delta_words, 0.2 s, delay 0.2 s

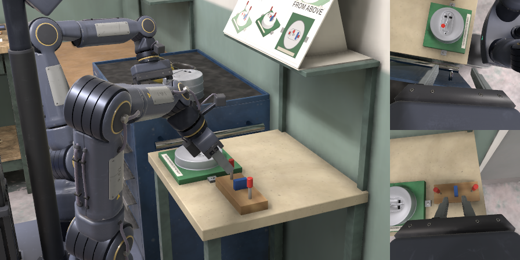R 47 588 1214, 53 83 19, 34 0 -94, 32. L -128 548 1556, 19 90 -38, -90 1 -43, 80. Base. Camera 684, -2 38 93, 100 4 0

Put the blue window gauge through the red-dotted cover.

R right 2 near 3 tipright 1 L left 47 up 12 away 18 tipnear 4 ccw 17 tipright 2 B500500500
